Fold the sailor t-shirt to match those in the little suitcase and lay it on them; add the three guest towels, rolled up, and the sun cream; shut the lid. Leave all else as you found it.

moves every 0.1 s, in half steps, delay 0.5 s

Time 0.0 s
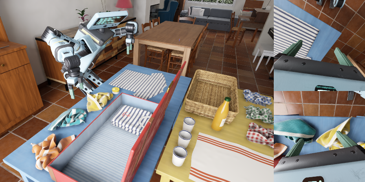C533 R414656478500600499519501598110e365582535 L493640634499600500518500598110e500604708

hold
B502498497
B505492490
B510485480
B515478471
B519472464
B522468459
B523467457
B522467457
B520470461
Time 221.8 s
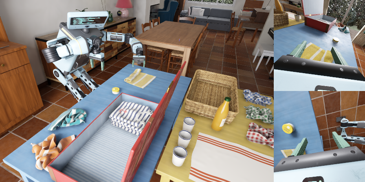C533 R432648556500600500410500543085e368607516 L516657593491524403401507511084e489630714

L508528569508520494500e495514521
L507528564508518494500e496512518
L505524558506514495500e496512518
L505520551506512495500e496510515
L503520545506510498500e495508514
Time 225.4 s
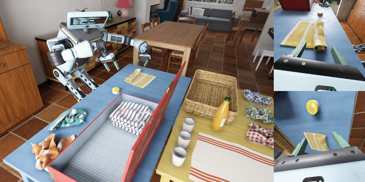C533 R467648552547588499421542544085e375612517 L520671631460541418414516549084e486639728

R585452498483482446500
R575452505478480447500
R563454511474478447500
R549460516471474450500
R537468520463472453500
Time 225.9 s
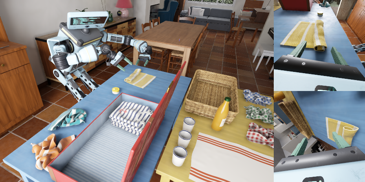C533 R496639549582557499446578533085e381619518 L520671631460541418414516549084e486639728

R525476524458470456500
R514488532452470458500
R502498533447470462500
R495512534440470465500
R488522534436470467500
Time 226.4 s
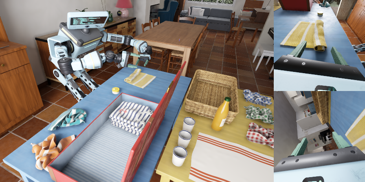C533 R513627551598514510485599504085e387628521 L520671631460541418414516549084e486639728

R480536534435468468500e502514503
R474546532436468470500
R470556527436468473500
R467560522437468474500
R463564514441468476500
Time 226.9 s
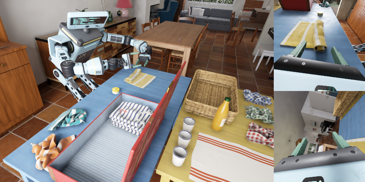C533 R515627560592492538525586457085e389634522 L520671631460541418414516549084e486639728

R461568508446468480500
R461568504451468484500
R460566499455468486500
R459562495459470488500
R461558491464472492500
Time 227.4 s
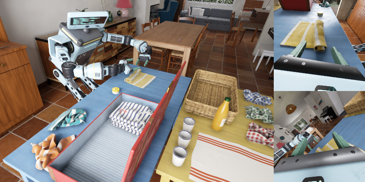C533 R507641567575502566561538430085e389637523 L520671631460541418414516549084e486640728

R465552489470476492500
R469544491475478493500
R471536491479480495500
R479528491483484497500
R484522492489490498500
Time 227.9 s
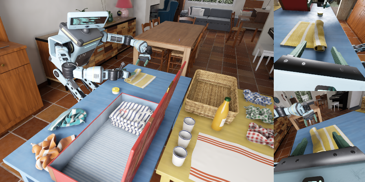C533 R496659567555525580582499443085e389638523 L520671631460541418414516549084e486640728

R489514495493494500500
hold
R498500501
hold
hold
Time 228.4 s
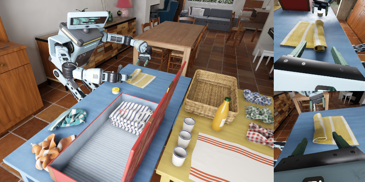C533 R488669564542539582591485461085e389638523 L520671631460541418414516549084e486640728

hold
R511516515501500502500 L488516484501500504500
R521530529504502505500 L476532468503498508500
R526538538503502508500 L474538457503498508500
R523534538503504508500 L477534458503496508500
R517530537 L479530461
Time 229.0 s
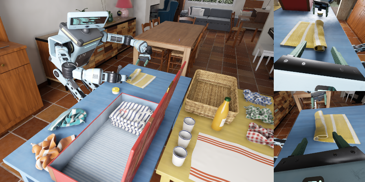C533 R487671564540541582591484463085e389638523 L520671631460541418414516549084e486640728

R514522529 L482522469
R510512520 L488512477
R505508511 L494506485
L497504492
hold
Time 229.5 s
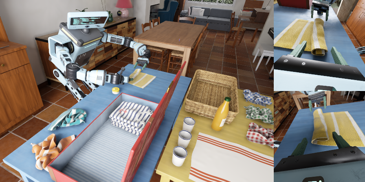C533 R492678572539541582592490461085e395642527 L515679623459540418413510548084e486643724

hold
hold
R500498500500500500496 L500498500502500499496
hold
R500500500500500500496 L500500500500500500496
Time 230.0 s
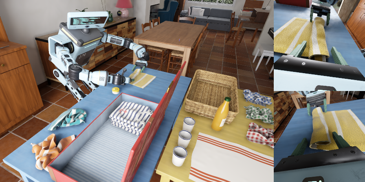C533 R494681576540541582591490460085e397644529 L512682617459540418413509548084e486646720

hold
R500500500500500500496 L500500500500500500496
L500498500
R498498501500500500496 L500496500500500500496
R500496500 L500496500
R500494500500500500496 L500494500500500500496
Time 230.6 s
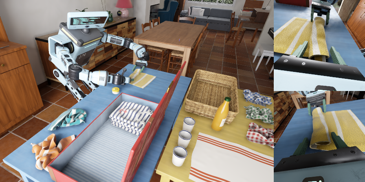C533 R494681576540541582591490460077e397644529 L512682617460541418413509548076e486645720

R500494500 L500494500
R500494500500500500496 L500494500500500500496
R500494500 L500494500
R500494500500500500496 L500492500500500500496
R500494500 L500492500
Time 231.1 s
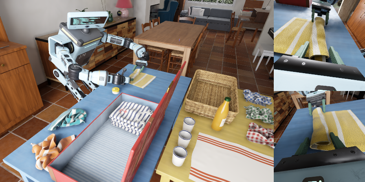C533 R494681576540541582591490460069e397644529 L512682617460541418413509548068e486645720

R500494500500500500496 L500494500500500500496
R500494500 L500496500
R500496500500500500496 L500498500500500500496
R500496500 L500498500
R500498500500500500496 L500498500500500500496
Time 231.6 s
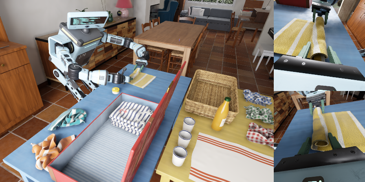C533 R494679576540541582591490460057e397643528 L512680617460541418413509548056e486644721

hold
R500500500500500500496 L500500500500500500496
hold
R500500500500500500496 L500500500500500500496
hold
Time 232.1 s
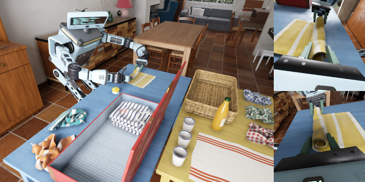C533 R494678577540541582591490460049e397642528 L512679617460541418413509548048e486644721

R500500500500500500496 L500500500500500500496
hold
R500500500500500500496 L500500500500500500496
hold
R500500500500500500496 L500500500500500500496
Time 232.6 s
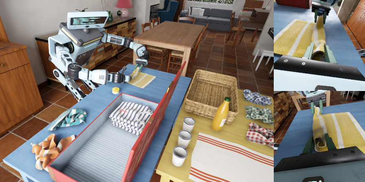C533 R494678577540541582591490460038e397642528 L512679617460541418413509548036e486644721

R500500500500500500492 L500500500500500500492
R500504500500500500492 L500504500500500500492
R502510499500500500492 L499508498500498500492
R502512499500500500492 L499512498500498500493
R500510500500500500494 L500512500500500500494
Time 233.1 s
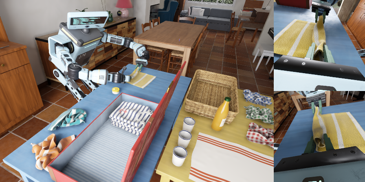C533 R494678577540541582591490460026e397642528 L512679617460541418413509548024e486644721

hold
R500506500500500500496
hold
L501508502500500500496
hold
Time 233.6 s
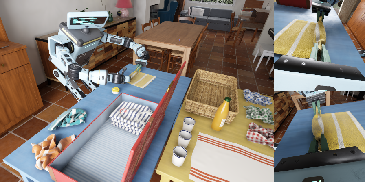C533 R494679576540541582591490460012e397643529 L512679617460541418412510547012e486644721

R502504499500500503497
R502504499500500503497
R500504500498500501497
R500504500498500501497
R499504498500500500497
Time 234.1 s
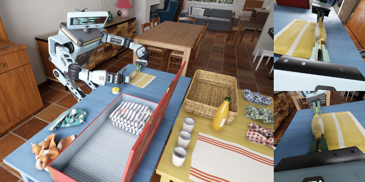C533 R494679577540540582591490460009e397644529 L512680617460540417412510547010e486645721

R500504500501502502500 L501506502503500500500
R500496497504506512497 L502500503510494510500
R502486496510512525497e502476496 L505492504518490521500e506474498
R503478498512514531497 L506482501520486527500e508470497
R503474498514514529497 L504476499517486530496e504472499
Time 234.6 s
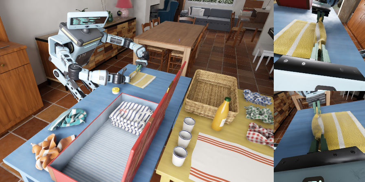C533 R494679577540541582591490460009e397643529 L512680617460539417412510547010e486645721

R502472499517514530497 L503474500514486532500e503482500
R502474499520516527497 L504472499509486533500e502488499
R503476498522514526500 L505474496508486534497
R503476498522514526497 L505474496508486534500
R502474499523514528500 L503476498509486533497
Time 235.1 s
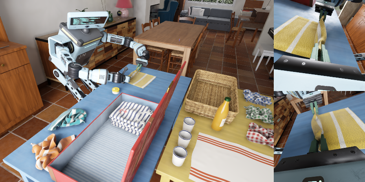C533 R495677576540541582588506454009e397640528 L513678617460542418409494541010e487641721

R502474499523512528500 L504476499509486533500
R502478499523512528500 L504478499508488534500
R503482498523512528500 L504482499508488534497
R503484498523510528500 L503484498508490534500
R502484499523510528500 L503482498508490534500
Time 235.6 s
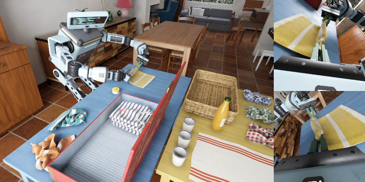C533 R495669576541535584574540446008e397636527 L514670617459536416412459526008e488637720

R502484499523510528497 L503484498509490536500
R503482498523510528500 L503484498510490535500
R503484498521510529500 L503484498509492533497
R502484499521508529500 L504482499508492534500
R502484499523508528500 L504484499509492536500
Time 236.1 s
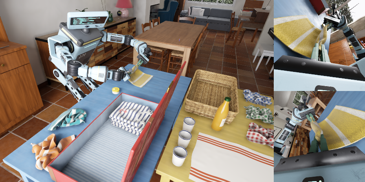C533 R496663576542528586555568452008e397635527 L515664616458529414428432513008e488636720

R503482500523508528500e503490500 L503484498509492536500e502490499
R502486499521506529500 L503488498512492533500
R502490499518506531500 L502492499514492532500
R500496500516506533500 L500494500515494531500
R500496500515506531500 L501494502515494531500
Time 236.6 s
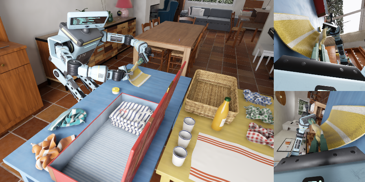C533 R497659575543521588530589464008e397634527 L516660616457521412453411501007e488636719

R500494500516506533500 L500494500515494531500
R500494500516506533500 L500496500516494533497
R502494499516506533500 L500494500516494533500
R502494499515506531500 L502494499515494531500
R500494500515506531500 L500494500515494531500
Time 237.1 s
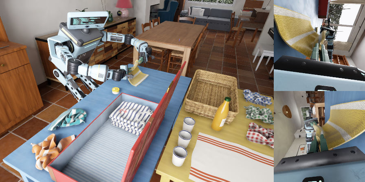C533 R497656575543517588501598480008e398631527 L516657615457518412483402488007e488633719

R500494500516506533500 L500494500515494531500
R500496500516506533500e501482502 L500494500515494531500
R500496500516506533500 L500496500516494533500
R500496500516506533500 L500496500516494533500e500484497
R502498499516506533500 L500498500515494531500
